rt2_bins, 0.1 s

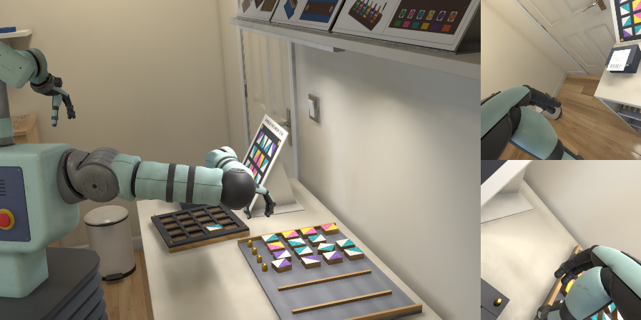R 438 -501 77, 0 1 -100, 49 -87 -1, 41, tips 13 12 105, 18 66 106, 3 67 106. L 401 54 379, 0 0 -100, -100 0 0, 81, tips 13 10 103, 18 -89 104, 3 -90 105. Base. Camera -1067 -867 717, 92 25 -29, 24 -97 -8

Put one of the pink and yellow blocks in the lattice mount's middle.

0 129 106 125 128 128 123 125 128 128 128 128 128 128 128 128 128 128 128 128 128 128 128 0 128 128 128 128 128 128 128 128 128 128 128 128
